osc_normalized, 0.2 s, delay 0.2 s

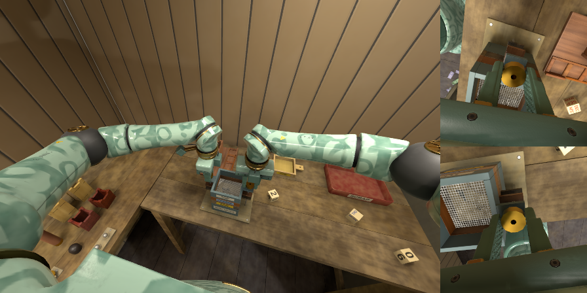R 437 8 1028, 0 1 -100, 10 -100 -1, 29. L 438 160 1026, 0 0 -100, 100 7 0, 27. Base. Camera 103 22 1534, 68 19 -71, 28 -96 0

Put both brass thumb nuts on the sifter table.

[0.002, -0.001, 0.019, 0.002, 0.006, 0.089, 0.58, -0.002, 0.000, 0.019, -0.001, 0.001, 0.069, 0.59, 0.000, 0.000, 0.000]
